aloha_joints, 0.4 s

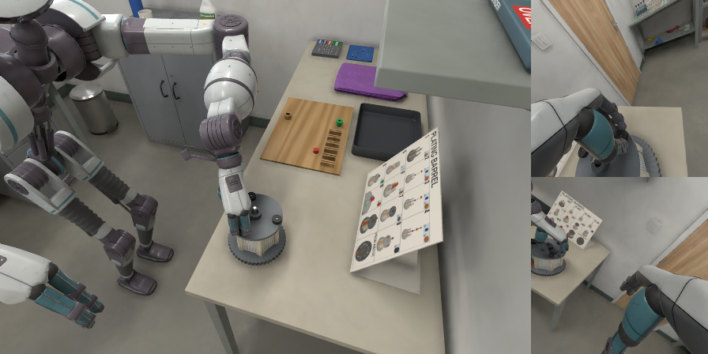R joints 26 66 36 129 72 -98 23, 515 -496 340, 0 0 -100, 100 0 0, 119, tips 21 -14 152, 30 130 154, 6 130 155. L joints 115 23 -95 101 67 -53 33, 702 -157 156, 0 1 -100, -61 79 1, 16, tips 22 -40 152, 34 -77 154, 8 -76 154. Torso joints 443. Base. Camera 915 -585 844, -20 65 -73, 96 27 -2
[2.003, 0.404, -1.666, 1.767, 1.177, -0.917, 0.579, 0.14, 0.022, -0.040, 0.152, 0.034, -0.077, 0.154, 0.008, -0.076, 0.154, 0.456, 1.149, 0.622, 2.247, 1.264, -1.715, 0.400, 1.00, 0.021, -0.014, 0.152, 0.030, 0.130, 0.154, 0.006, 0.130, 0.155, 0.443, 0.000, 0.000, 0.000]

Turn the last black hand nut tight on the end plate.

[1.951, 0.391, -1.598, 1.611, 1.655, -0.889, -0.277, 0.01, 0.025, -0.071, 0.140, 0.031, -0.061, 0.148, 0.008, -0.063, 0.148, 0.456, 1.150, 0.621, 2.246, 1.263, -1.714, 0.400, 1.00, 0.021, -0.014, 0.152, 0.030, 0.130, 0.154, 0.006, 0.130, 0.155, 0.444, 0.000, 0.000, 0.000]
